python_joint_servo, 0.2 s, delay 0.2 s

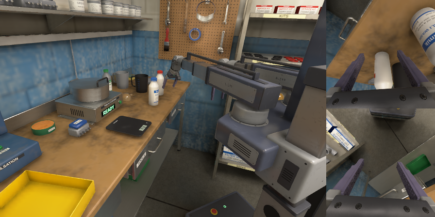R joints -8 20 54 0 -90 8, 519 -101 94, 0 0 -100, 0 100 0, 80. L joints -3 119 118 -3 -64 6, 793 142 119, 45 2 -89, -5 100 0, 80. Torso joints 723. Camera -390 780 558, 81 -41 -42, -43 -90 4
right.servo_j([-0.146, 0.020, 0.054, -0.001, -1.571, 0.146])
right.gripper.move(0.080)
left.servo_j([-0.051, 0.119, 0.118, -0.047, -1.109, 0.112])
left.gripper.move(0.080)
torso.move(0.723)

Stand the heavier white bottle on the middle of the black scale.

left.servo_j([-0.010, 0.076, 0.075, -0.064, -1.110, 0.152])
